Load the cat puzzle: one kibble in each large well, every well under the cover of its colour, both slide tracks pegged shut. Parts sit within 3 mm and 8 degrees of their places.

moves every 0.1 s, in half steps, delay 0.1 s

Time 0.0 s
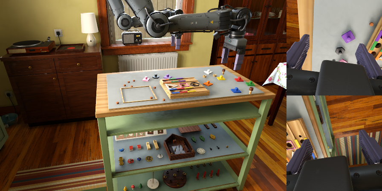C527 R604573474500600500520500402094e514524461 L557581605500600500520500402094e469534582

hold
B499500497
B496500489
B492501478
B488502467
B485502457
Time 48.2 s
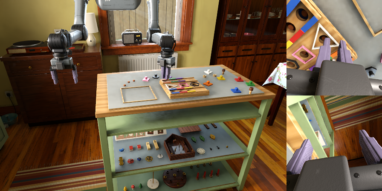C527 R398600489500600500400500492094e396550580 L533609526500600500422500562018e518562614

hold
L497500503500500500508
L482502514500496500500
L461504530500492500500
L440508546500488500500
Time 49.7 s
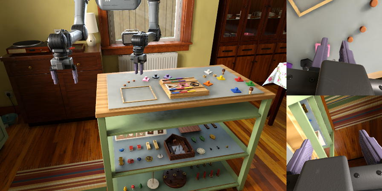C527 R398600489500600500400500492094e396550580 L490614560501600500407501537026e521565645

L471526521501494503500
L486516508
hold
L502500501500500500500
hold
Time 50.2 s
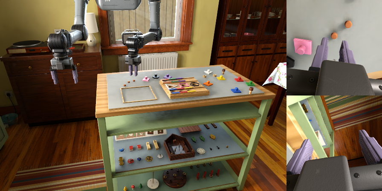C527 R398600489500600500400500492094e396550580 L483619566500600500405500532026e522565647

L500502500
L501514498
L501526498
L500532500
L498534499
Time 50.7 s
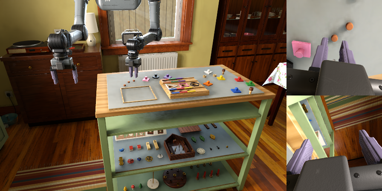C527 R398600489500600500400500492094e396550580 L483623566500600500405500532026e522565647

L500528500
L500518500
L500508500
hold
L500500500
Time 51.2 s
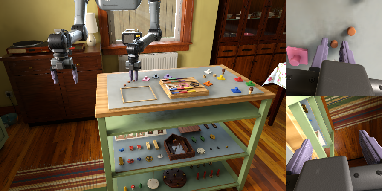C527 R398600489500600500400500492094e396550580 L483629565500600500405500532026e522565647

L500500500500498500486
hold
hold
hold
hold
hold
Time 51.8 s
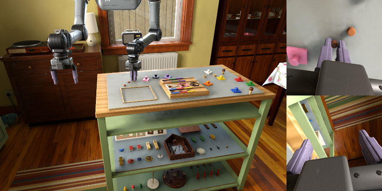C527 R398600489500600500400500492094e396550580 L483629565500600500405500531013e522565647

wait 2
L500474500
L504448500
L527436495500494500500
L557436490500486500500
L583456484500482500500
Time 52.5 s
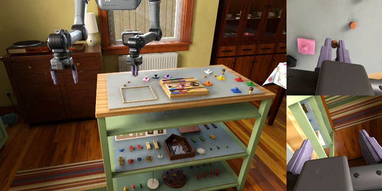C527 R398600489500600500400500492094e396550580 L487617565500600500404500528013e522565648

L597480481501482498500
L603494481501480498500
L606500480500480500500
L604502479500482500500
L604500479501482498500
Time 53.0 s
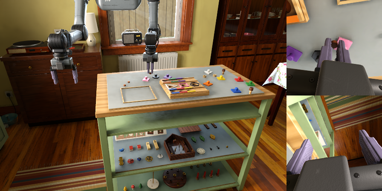C527 R398600489500600500400500492094e396550580 L514613560499600500401499510013e519565650

L606498480499480497500
L608500481499480497500
L606502480500482500500
L602502479500482500500
L601506481501482498500
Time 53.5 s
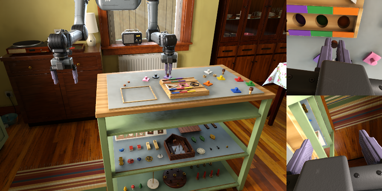C527 R398600489500600500400500492094e396550580 L543613554499600500400499492013e517566642

L594514482501482498500
L567522487499486497500
L533526493498492499500
L511520500
hold
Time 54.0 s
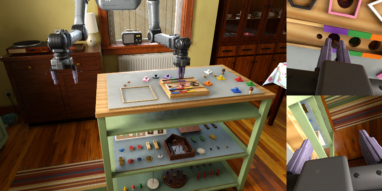C527 R398600489500600500400500492094e396550580 L561618551499600500402499480013e521565632

L500500500501500498500
hold
hold
L498512499
L498524499
